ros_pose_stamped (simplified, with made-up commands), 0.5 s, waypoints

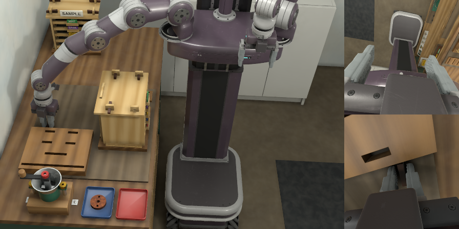R 258 -684 25, 8 -1 -100, -13 -99 0, 20. L 273 86 413, 0 0 -100, 0 -100 0, 94. Base. Camera 1536 -192 1457, -69 0 -72, -3 100 3
right_pose: {position: {x: 0.2583, y: -0.6844, z: 0.0247}, orientation: {x: 0.997, y: -0.066, z: 0.041, w: 0.001}}
right_gripper: {position: 0.0196}
left_pose: {position: {x: 0.2730, y: 0.0857, z: 0.4131}, orientation: {x: -1.000, y: 0.000, z: 0.001, w: 0.001}}
left_gripper: {position: 0.0940}
base: {forward: 0.0000, left: 0.0000, turn_left: 0.000}

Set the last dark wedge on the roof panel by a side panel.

right_pose: {position: {x: 0.2585, y: -0.6844, z: 0.0248}, orientation: {x: 0.997, y: -0.066, z: 0.042, w: 0.005}}
right_gripper: {position: 0.0000}
left_pose: {position: {x: 0.2729, y: 0.0859, z: 0.4130}, orientation: {x: -1.000, y: 0.000, z: 0.000, w: 0.001}}
base: {forward: -0.0001, left: 0.0000, turn_left: 0.000}
